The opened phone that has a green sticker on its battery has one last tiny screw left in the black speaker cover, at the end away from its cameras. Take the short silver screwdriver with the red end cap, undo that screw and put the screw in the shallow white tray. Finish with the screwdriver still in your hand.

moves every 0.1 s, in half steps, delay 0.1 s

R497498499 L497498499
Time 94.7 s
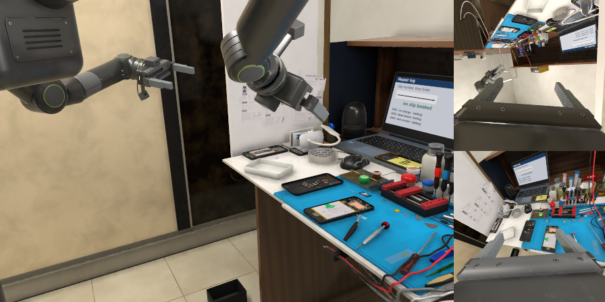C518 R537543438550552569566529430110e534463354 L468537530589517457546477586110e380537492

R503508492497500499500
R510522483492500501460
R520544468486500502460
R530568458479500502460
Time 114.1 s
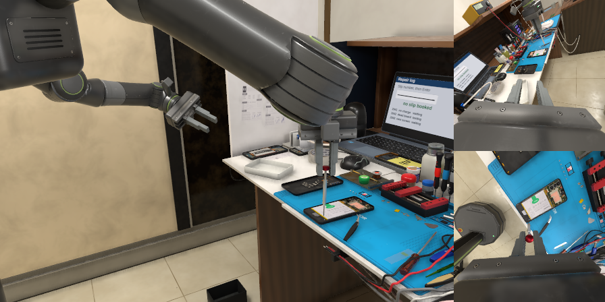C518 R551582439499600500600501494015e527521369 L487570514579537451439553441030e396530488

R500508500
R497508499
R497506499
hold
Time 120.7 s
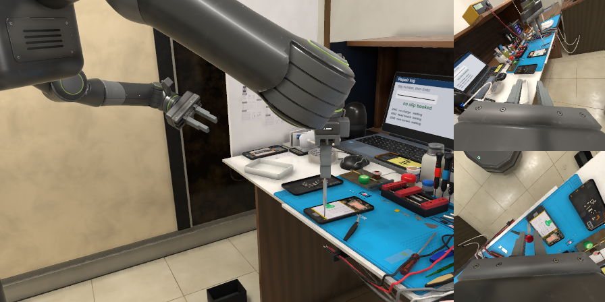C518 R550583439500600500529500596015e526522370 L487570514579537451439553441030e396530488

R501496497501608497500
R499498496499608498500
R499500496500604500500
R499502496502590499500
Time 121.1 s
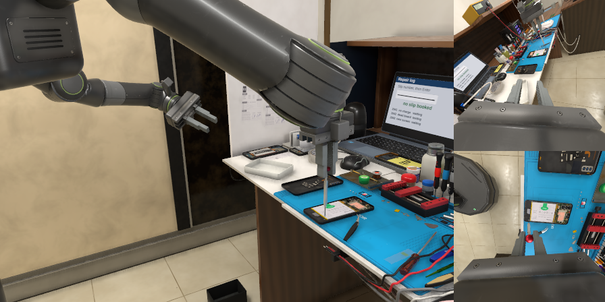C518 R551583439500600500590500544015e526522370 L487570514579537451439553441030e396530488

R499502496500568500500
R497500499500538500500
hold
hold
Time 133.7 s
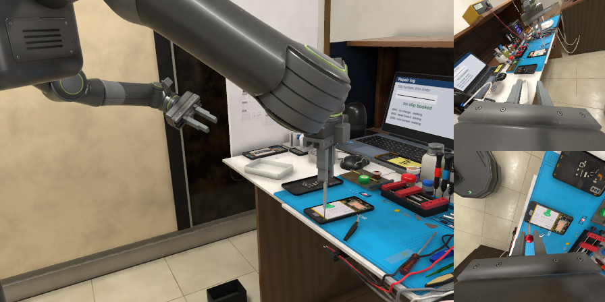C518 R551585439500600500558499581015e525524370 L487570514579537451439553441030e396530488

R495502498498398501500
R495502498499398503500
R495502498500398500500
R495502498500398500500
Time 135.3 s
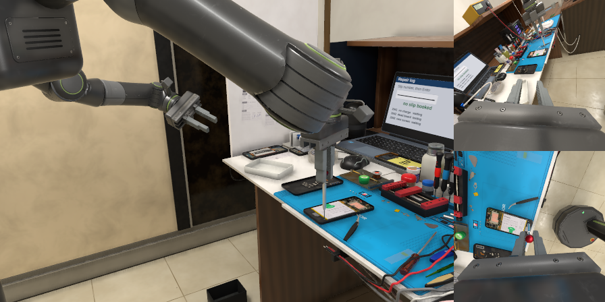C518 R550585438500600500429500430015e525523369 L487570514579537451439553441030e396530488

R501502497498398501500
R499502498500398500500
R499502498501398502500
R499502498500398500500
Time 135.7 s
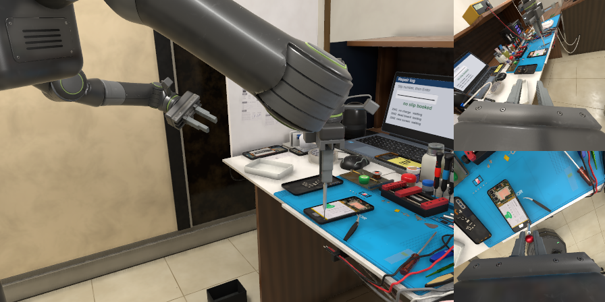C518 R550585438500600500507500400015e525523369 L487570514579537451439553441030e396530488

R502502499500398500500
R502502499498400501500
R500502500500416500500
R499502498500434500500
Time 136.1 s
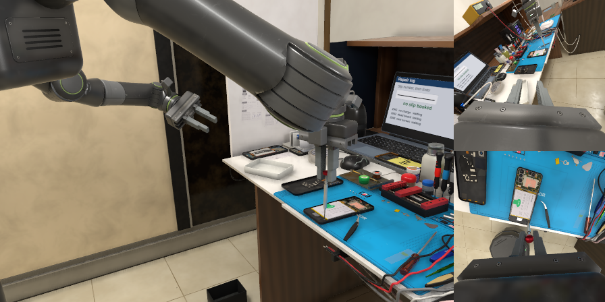C518 R551585438500600500573500431015e526523369 L487570514579537451439553441030e396530488

R497502499500462500500
hold
R497496499
R497492499500504500500
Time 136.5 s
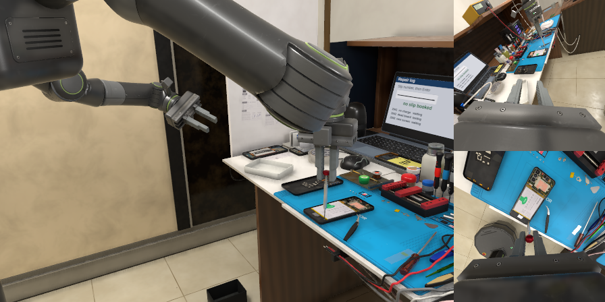C518 R551585438500600500586500450015e525523369 L487570514579537451439553441030e396530488

R499490498500526500500
R497488497500554500500
R494490496500580500500
R495492498499598498500
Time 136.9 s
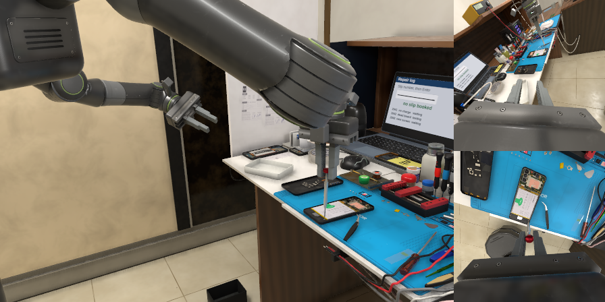C518 R551583438500600500568500427015e526522369 L487570514579537451439553441030e396530488

R495496498499606498500
R495498498502608499500
R495498498502608499500
R495496498500606500500
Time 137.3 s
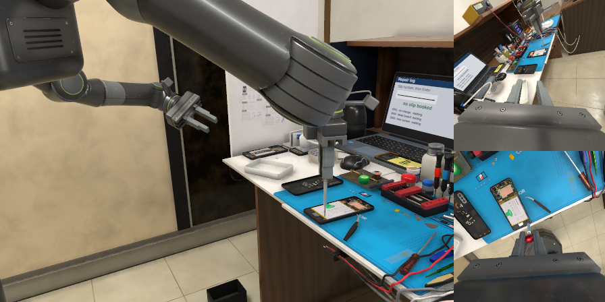C518 R550583438500600500505500400015e526521368 L487570514579537451439553441030e396530488

R496498500500606500500
R496498501500608500500
R496498501500608500500
R496498500499608498500
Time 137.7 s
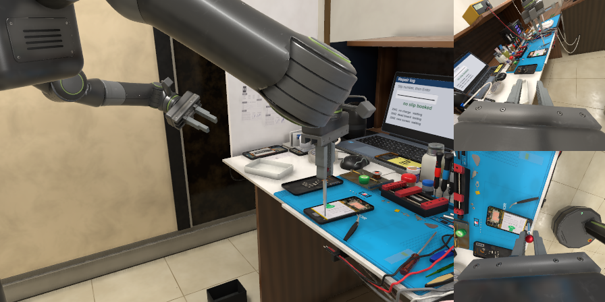C518 R550583438500600500424500435015e526521368 L487570514579537451439553441030e396530488

R496498500499608498500
R496498501500608500500
R497498503502608499500
R499498503502608499500
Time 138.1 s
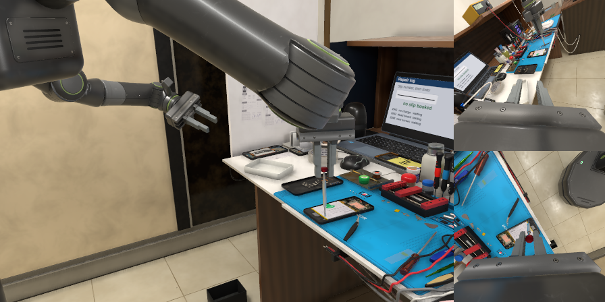C518 R550583439500600500401500512015e526522369 L487570514579537451439553441030e396530488

R498496501500606500500
R498496501500606500500
R500498500500608500500
R500498500500608500500
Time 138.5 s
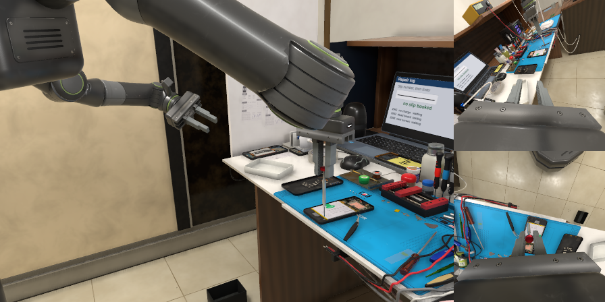C518 R550583439500600500441500581015e526522369 L487570514579537451439553441030e396530488

R500498500501608497500
R500498500501608497500
R499498498500608500500
R501496497500608500500
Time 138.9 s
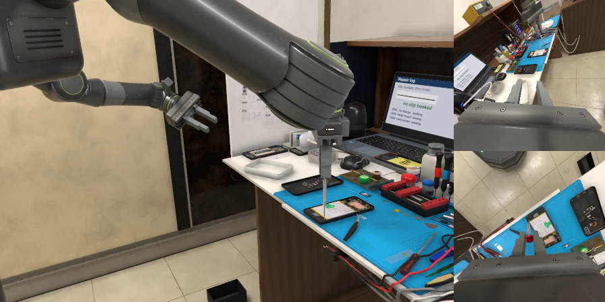C518 R550583439500600500519500598015e526523370 L487570514579537451439553441030e396530488

R501496497500608500500
R501498497502606499500
R499500496501606497500
R498500494499606498500
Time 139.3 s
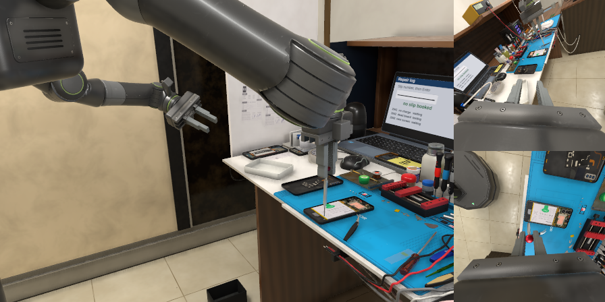C518 R551583439500600500585500553015e526522370 L487570514579537451439553441030e396530488

R499500496500590500500
R499500496500568500500
R497500497500538500500
hold
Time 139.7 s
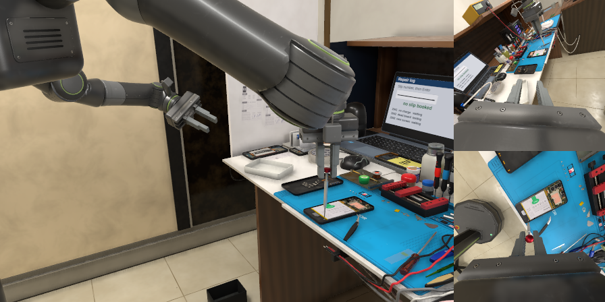C518 R551583439500600500600500495015e526522369 L487570514579537451439553441030e396530488

R497498499
hold
hold
R497500499
R497502499
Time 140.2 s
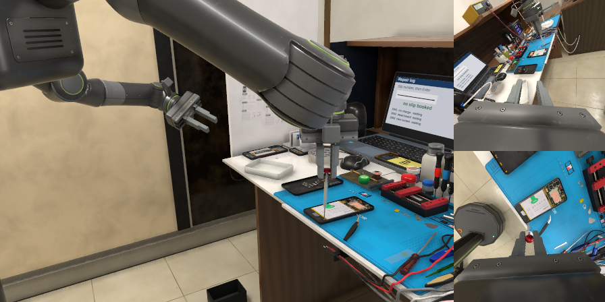C518 R551584439500600500600500494015e526522369 L487570514579537451439553441030e396530488

R499502498
R499504498
R497502499
hold
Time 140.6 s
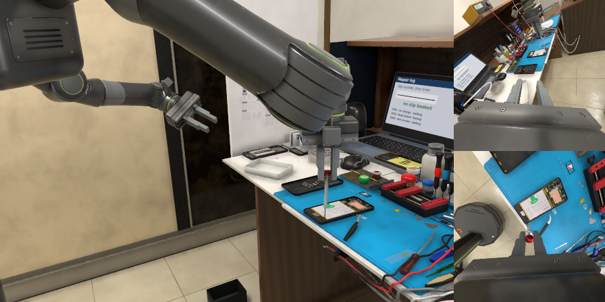C518 R551585439500600500600500494015e526523370 L487570514579537451439553441030e396530488

hold
hold
hold
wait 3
R497496499
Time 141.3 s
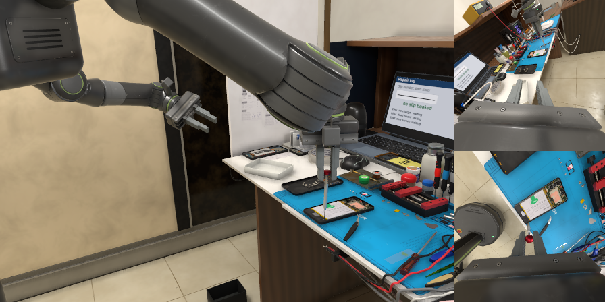C518 R551585439500600500600500494015e526523370 L487570514579537451439553441030e396530488

hold
R498496501
hold
R498498501
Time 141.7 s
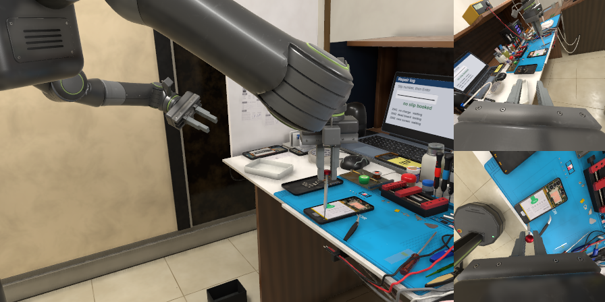C518 R551585439500600500600500494015e526523370 L487570514579537451439553441030e396530488

R497500499
hold
hold
hold
hold
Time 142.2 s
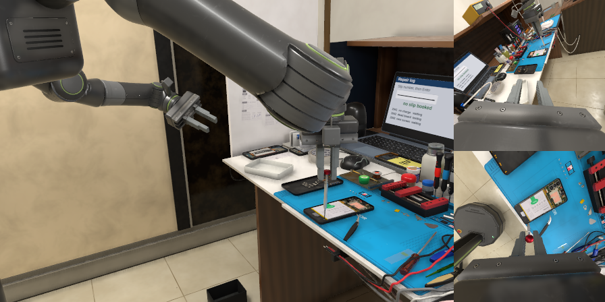C518 R551585439500600500600500494015e526523370 L487570514579537451439553441030e396530488

hold
R497500497
hold
hold
hold
R497500499
R497502499
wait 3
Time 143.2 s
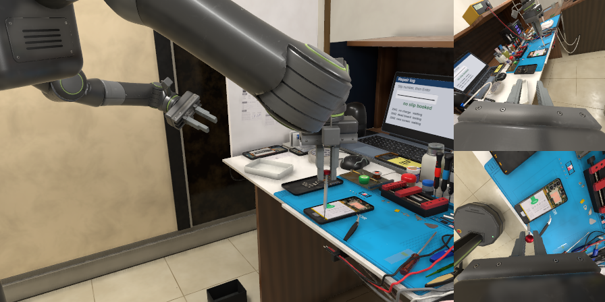C518 R551585439500600500600500494015e525524370 L487570514579537451439553441030e396530488

hold
hold
hold
hold
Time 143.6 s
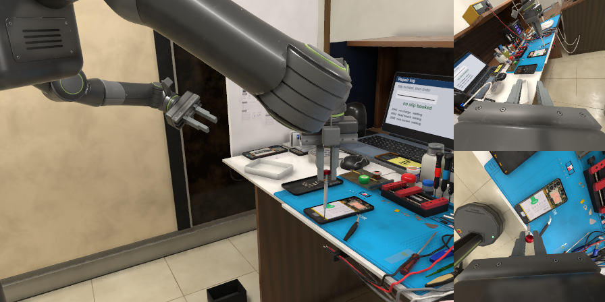C518 R551585439500600500600500494015e525524370 L487570514579537451439553441030e396530488

hold
hold
hold
hold
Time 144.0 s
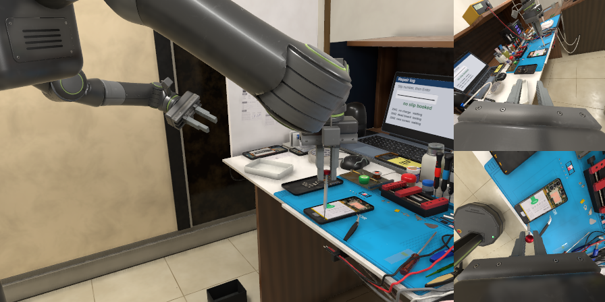C518 R551585439500600500600500494015e525524370 L487570514579537451439553441030e396530488

hold
hold
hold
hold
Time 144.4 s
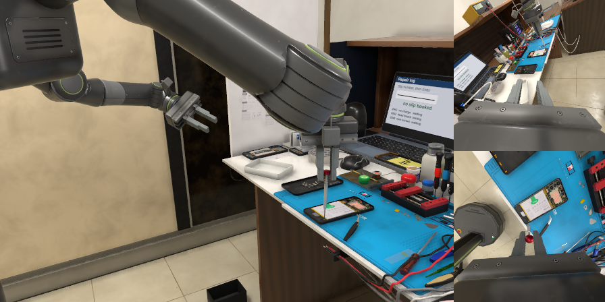C518 R551585439500600500600500494015e525524370 L487570514579537451439553441030e396530488

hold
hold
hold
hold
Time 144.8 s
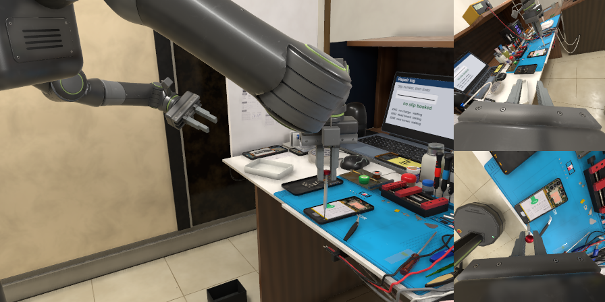C518 R551585439500600500600500494015e525524370 L487570514579537451439553441030e396530488

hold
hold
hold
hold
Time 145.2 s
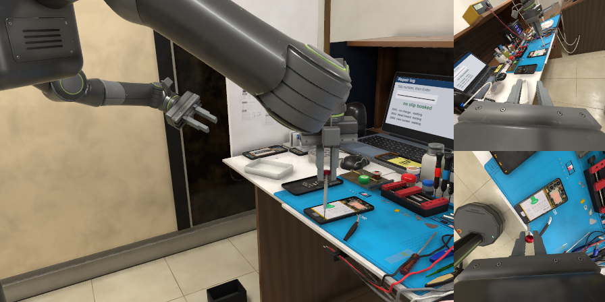C518 R551585439500600500600500494015e525524370 L487570514579537451439553441030e396530488

R498502501500474500500
R498502501500444500500
R496502501500418500500
R496502500500400500500
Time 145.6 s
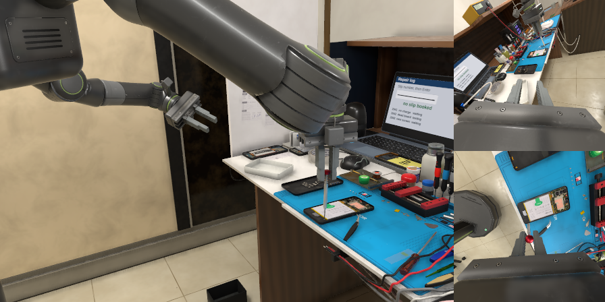C518 R551585439500600500598500522015e525524370 L487570514579537451439553441030e396530488

R496502500500392500500
R496502500500392500500
R495502498500392500500
R495502498500390500500
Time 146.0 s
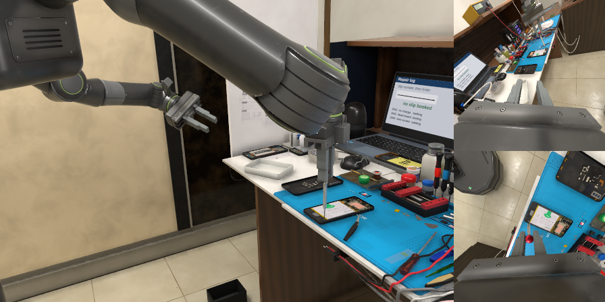C518 R551585440500600500552500585015e525524370 L487570514579537451439553441030e396530488

R495502498498390501500
R495502498498392501500
R494502496500392500500
R494502496500392500500
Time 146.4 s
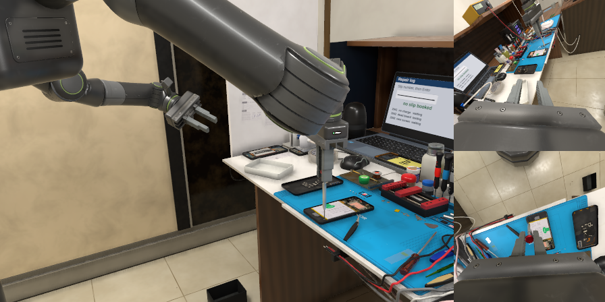C518 R550585439500600500473500596015e525524370 L487570514579537451439553441030e396530488

R496502495498392501500
R498502494498390501500
R499502496500390500500
R499502496500392500500
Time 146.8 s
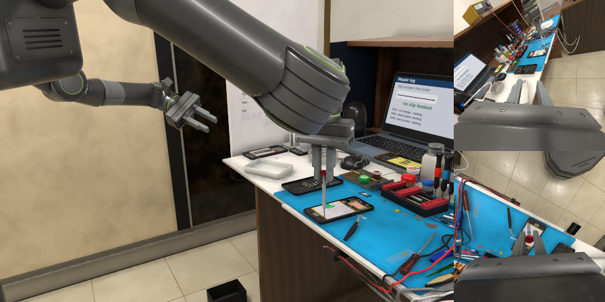C518 R550585439500600500411500546015e525524369 L487570514579537451439553441030e396530488

R499502496500392500500
R499502496500390500500
R500502496498390501500
R500502496498392501500
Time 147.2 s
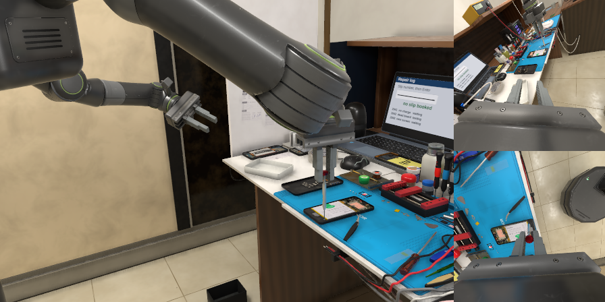C518 R550585438500600500406501466015e525524369 L487570514579537451439553441030e396530488

R500502496500392500500
R501502497500392500500
R501502497498392501500
R499502498498390501500
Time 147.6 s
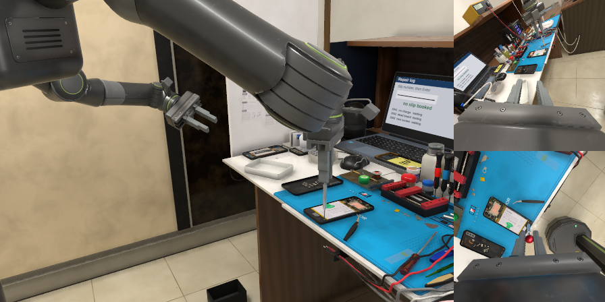C518 R550585438500600500460500408015e525523369 L487570514579537451439553441030e396530488

R499502498500390500500
R500502500500392500500
R502502499498392501500
R500502500498394501500
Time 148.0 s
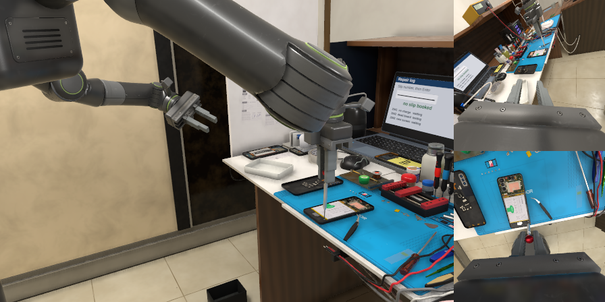C518 R551585438500600500539500408015e525523369 L487570514579537451439553441030e396530488

R500502500500408500500
R500502500501430502500
R500502500501460502500
R497502499500486500500
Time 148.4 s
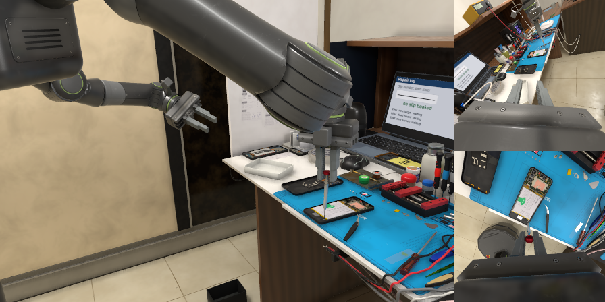C518 R551585438500600500585500447015e526523369 L487570514579537451439553441030e396530488

R497498499
R497492499500504500500
R497490499500526500500
R497488499499554498500
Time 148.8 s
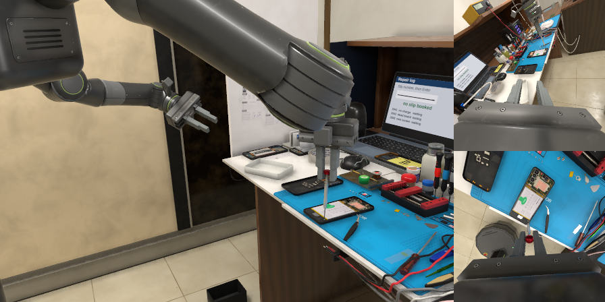C518 R551584438500600500584500446015e526523369 L488570514579537451439553441030e396530488

R497490497499580498500
R497492497502598499500
R494494496502606499500
R494496496500608500500
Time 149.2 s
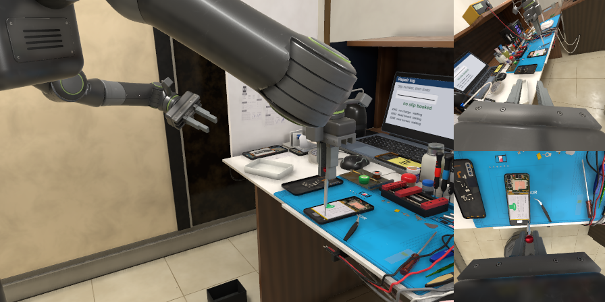C518 R551583438500600500535500406015e526521369 L487570514579537451439553441030e396530488

R495498498500608500500
R496498500500608500500
R494498500500608500500
R494498500500608500500
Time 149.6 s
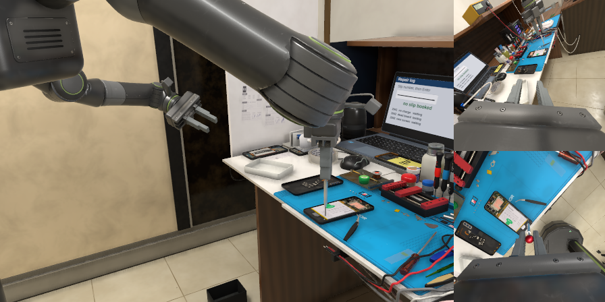C518 R550583438500600500455500411015e526521368 L487570514579537451439553441030e396530488

R494498500499606498500
R496498500499606498500
R496498501500608500500
R496498501502608499500
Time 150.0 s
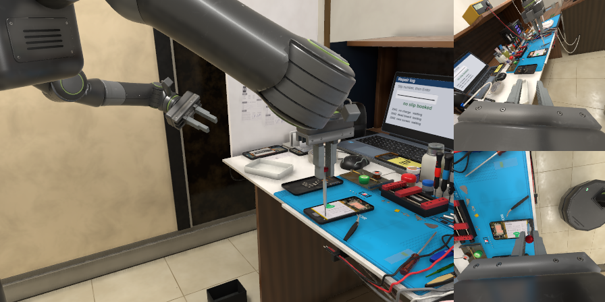C518 R550583438500600500404500472015e526522369 L487570514579537451439553441030e396530488

R496498501502608499500
R498498501500608500500
R499496503500608500500
R499496503500608500500
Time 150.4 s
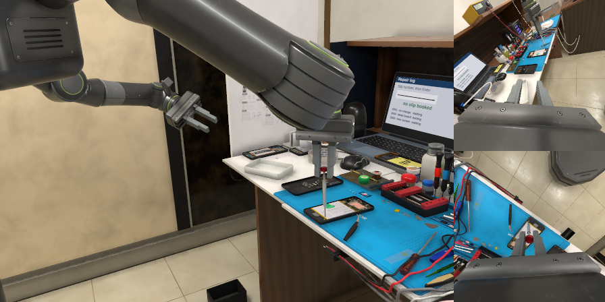C518 R550583439500600500414500551015e526522369 L487570514579537451439553441030e396530488

R500498500500608500500
R500498500500606500500
R500498500501606497500
R500498500501608497500
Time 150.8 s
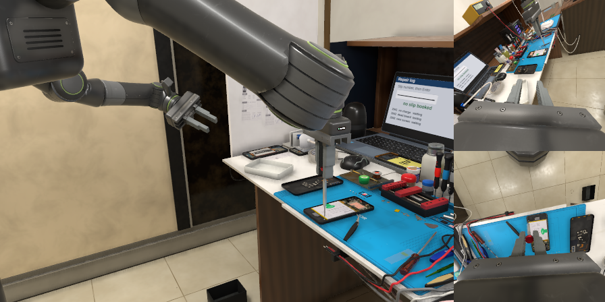C518 R550583440499600500479500598015e526523370 L487570514579537451439553441030e396530488

R499498498500608500500
R501496497500608500500
R501496497500608500500
R501498497502608499500
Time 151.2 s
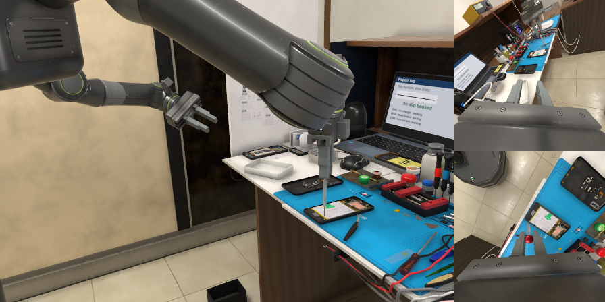C518 R551583439500600500549500587015e526523370 L487570514579537451439553441030e396530488

R500500496501608497500
R499500496499604498500
R499500496500588500500
R499500496500568500500
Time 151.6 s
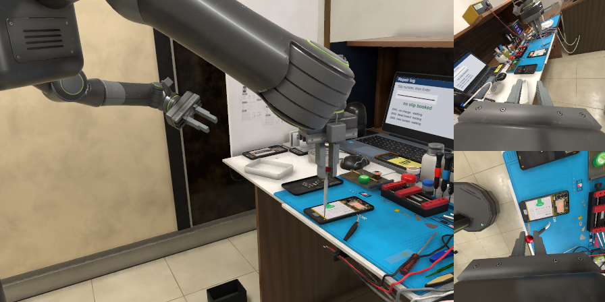C518 R551583439500600500599500517015e526522370 L487570514579537451439553441030e396530488

R497500497500538500500
R497500499500512500500
R497498499
hold
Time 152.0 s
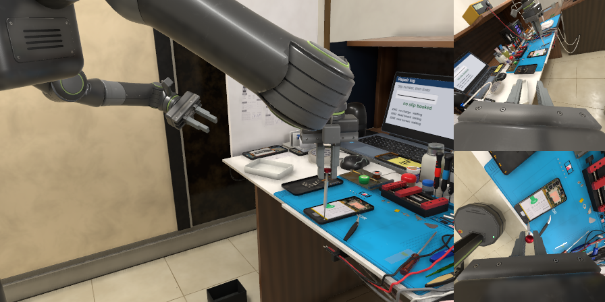C518 R551584439500600500600500493015e526523370 L487570514579537451439553441030e396530488

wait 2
R497500499
R499502498
R500504500
R497504499
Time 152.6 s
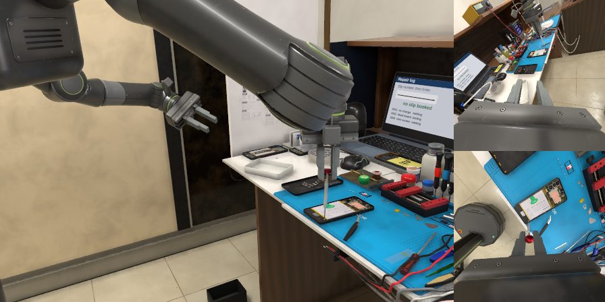C518 R552584439500600500600500493015e526523370 L487570514579537451439553441030e396530488

hold
hold
hold
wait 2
R497500499
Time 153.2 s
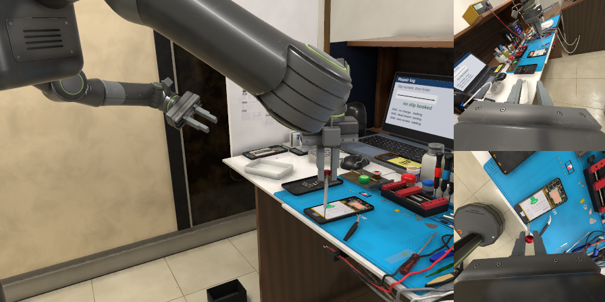C518 R551585439500600500600500493015e526524370 L487570514579537451439553441030e396530488

hold
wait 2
R497502499
hold
hold
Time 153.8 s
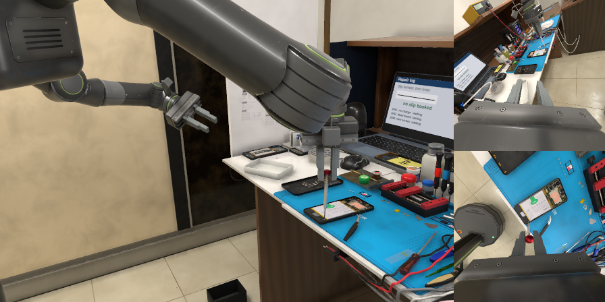C518 R551585439500600500600500493015e525524370 L487570514579537451439553441030e396530488

hold
R497500499500502500500
hold
hold
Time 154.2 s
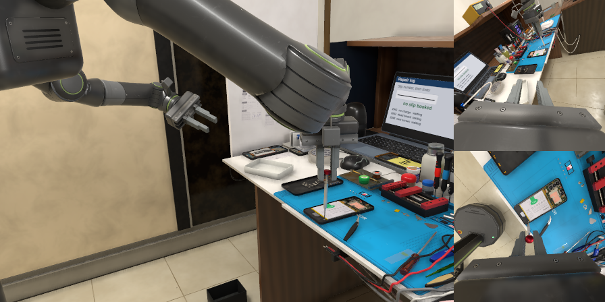C518 R551585439500600500600500492015e525524370 L487570514579537451439553441030e396530488

R497502499500474500500
R497504499500446500500
R496504500500422500500
R496504500500406500500
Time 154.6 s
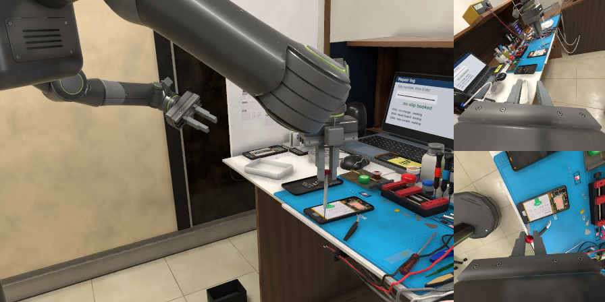C518 R551585439500600500598500519015e525524370 L487570514579537451439553441030e396530488

R494504500500400500500
R494504500500398500500
R493504499498398501500
R493502499498398501500
